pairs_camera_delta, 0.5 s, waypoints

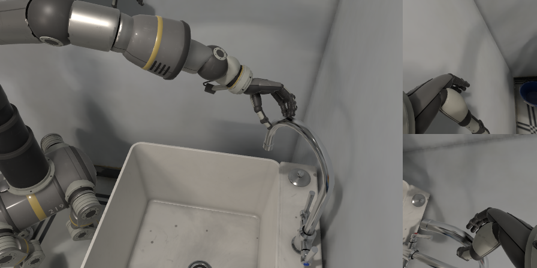R 174 -34 803, 44 90 8, 83 -44 36, 39, tips 13 12 105, 18 64 106, 3 65 105, -10 66 102, -23 66 92. L -237 -411 1129, 0 68 73, -82 42 -39, 81, tips 13 10 103, 18 -89 104, 3 -89 105, -11 -90 102, -24 -88 86. Camera 1733, 0 -68 -73

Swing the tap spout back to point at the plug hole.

R: position x=+4 y=+8 z=+0 rotation rx=-0.1 ry=+0.0 rz=+0.1 grip=-18 thumb thumb_x=+0 thumb_y=+9 thumb_z=+0 index index_x=+0 index_y=-13 index_z=+0 middle middle_x=+0 middle_y=-10 middle_z=+0 ring ring_x=+0 ring_y=-10 ring_z=+0 little little_x=+0 little_y=-9 little_z=+0 | L: position x=+0 y=+0 z=-1
